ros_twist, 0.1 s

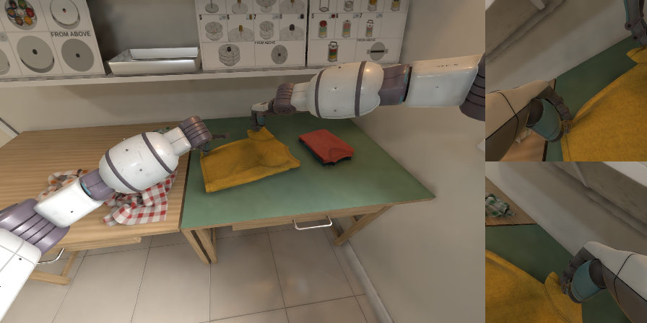R 892 -183 865, 14 4 -99, 95 28 15, 0, tips 22 53 151, 30 65 153, 6 67 153. L 810 74 818, 12 1 -99, -98 -17 -12, 0, tips 21 -52 151, 30 -70 154, 6 -69 153. Base. Head -9 46. Camera 236 -12 1321, 69 -10 -72, -15 -99 0

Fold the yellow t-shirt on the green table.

right_twist: {linear: {x: -0.100, y: -0.022, z: 0.058}, angular: {x: 0.06, y: -0.17, z: -0.17}}
right_gripper: {position: 0.000}
right_thumb: {thumb_x: 0.000, thumb_y: 0.000, thumb_z: 0.000}
right_index: {index_x: 0.000, index_y: 0.000, index_z: 0.000}
right_middle: {middle_x: 0.000, middle_y: 0.000, middle_z: 0.000}
left_twist: {linear: {x: -0.041, y: -0.004, z: 0.026}, angular: {x: 0.07, y: -0.19, z: 0.01}}
left_gripper: {position: 0.000}
left_thumb: {thumb_x: 0.008, thumb_y: -0.014, thumb_z: -0.005}
left_index: {index_x: -0.005, index_y: 0.012, index_z: 0.000}
left_middle: {middle_x: 0.000, middle_y: 0.000, middle_z: 0.000}
cmd_vel: {linear: {x: 0.000, y: 0.000}, angular: {z: 0.00}}
head: {pan: 0.00, tilt: 0.00}
